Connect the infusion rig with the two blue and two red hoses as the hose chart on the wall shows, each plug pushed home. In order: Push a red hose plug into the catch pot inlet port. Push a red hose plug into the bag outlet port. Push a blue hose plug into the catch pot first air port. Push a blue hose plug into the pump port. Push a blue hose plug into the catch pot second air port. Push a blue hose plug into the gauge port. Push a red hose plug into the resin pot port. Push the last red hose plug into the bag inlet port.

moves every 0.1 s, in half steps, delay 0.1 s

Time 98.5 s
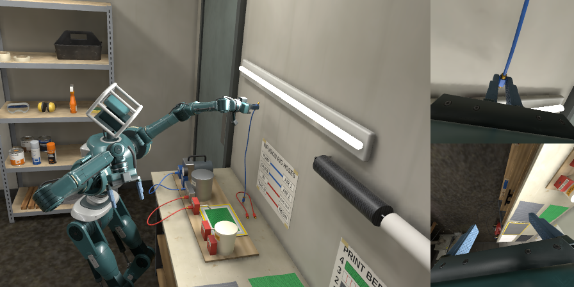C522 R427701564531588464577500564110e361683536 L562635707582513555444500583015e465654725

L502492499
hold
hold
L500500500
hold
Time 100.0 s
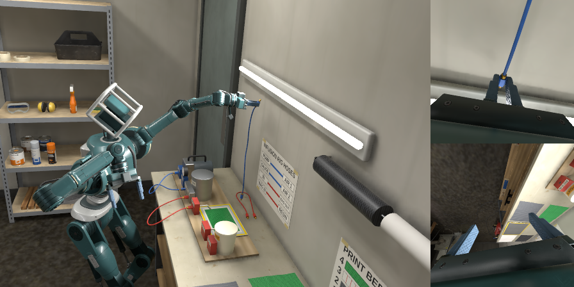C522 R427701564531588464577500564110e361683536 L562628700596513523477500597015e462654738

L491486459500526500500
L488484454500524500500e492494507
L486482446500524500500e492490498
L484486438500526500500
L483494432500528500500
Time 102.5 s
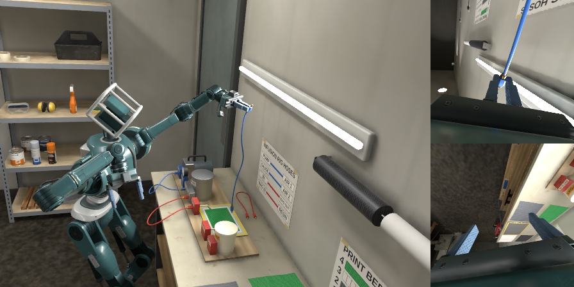C522 R427701564531588463577500564110e361683536 L545621648575513435565500576015e466658732

B501497503
B501494505
B502491508
B502488510
B503485513
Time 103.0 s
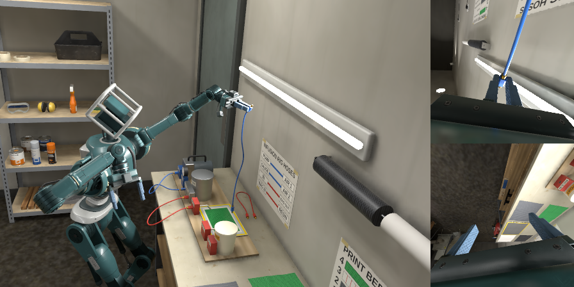C522 R430701562532588464575500566110e364683532 L545621648577513437563500577015e465658731

B503483516
B504480518
B504478520
B505475522
B506473524
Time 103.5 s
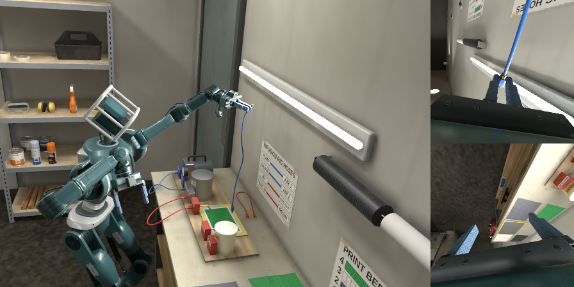C522 R436701555534588466570500571110e373683521 L546621648581513442558500581015e459658726

B506470527
B506469528
B507467530
B508465531
B508463533
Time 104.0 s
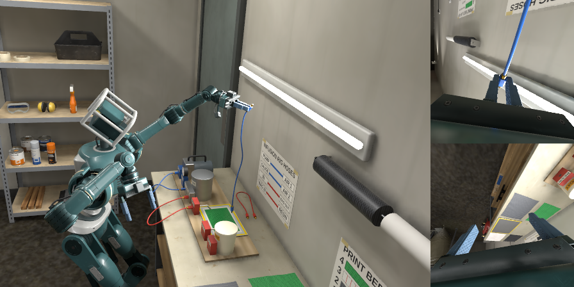C522 R447701545537588470562500578110e388683504 L546621650586513451549500587015e452658717

B508463533
B508461535
B508460536
B508460536
B509460536
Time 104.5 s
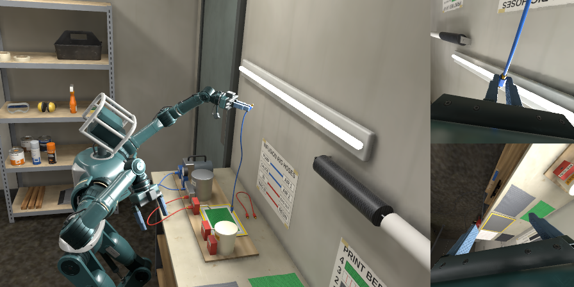C522 R463701533541588476551500586110e408683486 L547621650592513464537500593015e445658705

B509460537
B509459537
B509459536
B508460535
B508461536
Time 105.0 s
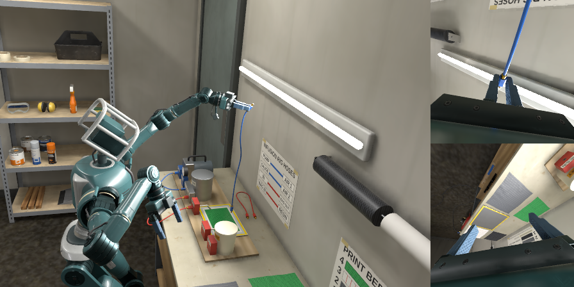C522 R478701524544588481540500592110e432683470 L547621651596513475525500597015e439658692

B508462535
B508463534
B508464532
B507466531
B507467529
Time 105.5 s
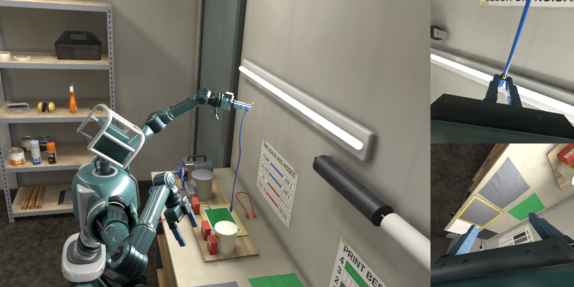C522 R495701518546588486528500596110e455683458 L547621653598513487513500599015e435658680

B506469527
B506471526
B505474524
B505476522
B504478520
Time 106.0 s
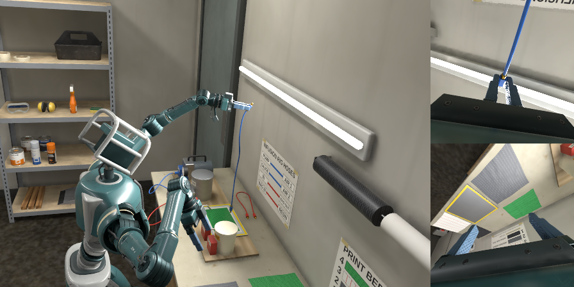C522 R508701515547588491519500598110e474683451 L547621654599513497504500600015e433658670

B504480518
B503483515
B503486512
B502489510
B502492507
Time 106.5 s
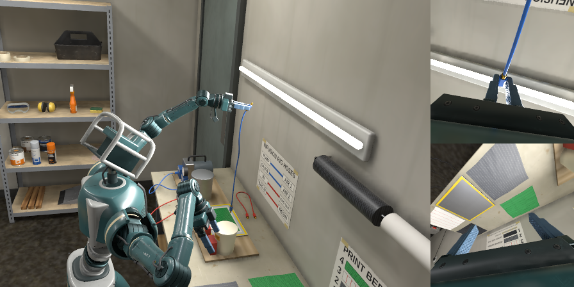C522 R515701513547588493514500599110e485683448 L548621654599513502498500600015e432658665

B501495505
hold
hold
hold
hold
